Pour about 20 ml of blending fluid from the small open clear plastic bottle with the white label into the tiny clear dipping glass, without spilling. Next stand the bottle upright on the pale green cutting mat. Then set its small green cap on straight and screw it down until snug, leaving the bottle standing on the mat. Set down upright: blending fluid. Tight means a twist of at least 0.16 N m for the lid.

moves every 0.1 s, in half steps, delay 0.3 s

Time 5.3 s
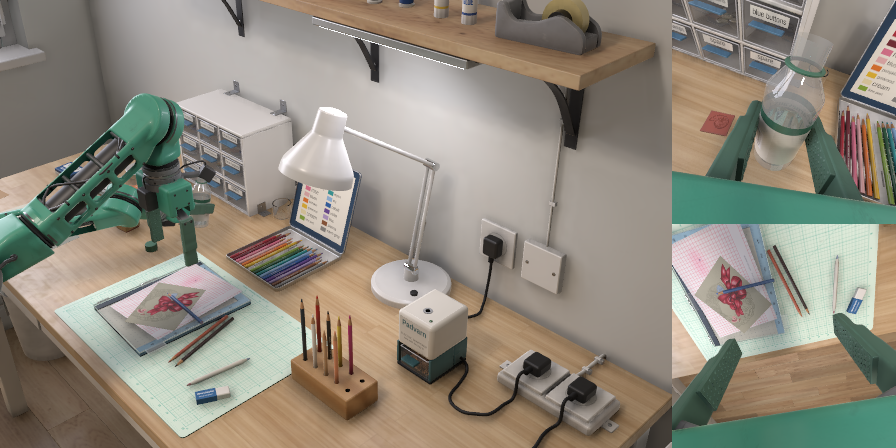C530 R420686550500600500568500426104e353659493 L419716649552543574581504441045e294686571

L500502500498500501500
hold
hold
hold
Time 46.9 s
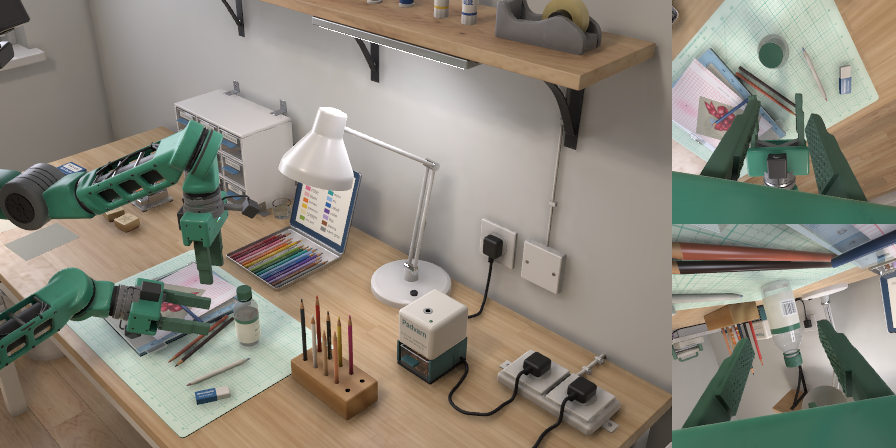C530 R435721546594531512488500599070e319696463 L438696543500600500483500401050e354667571

hold
hold
hold
hold
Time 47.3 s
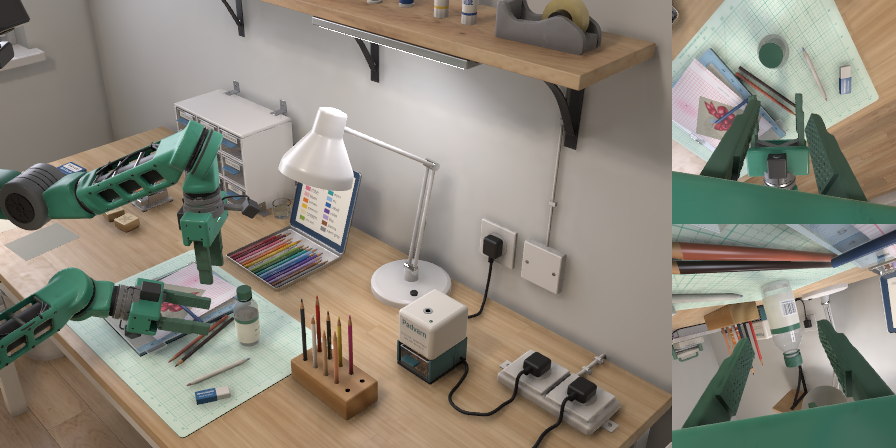C530 R435721546594531512488500599070e319696463 L438696543500600500483500401050e354667571

done
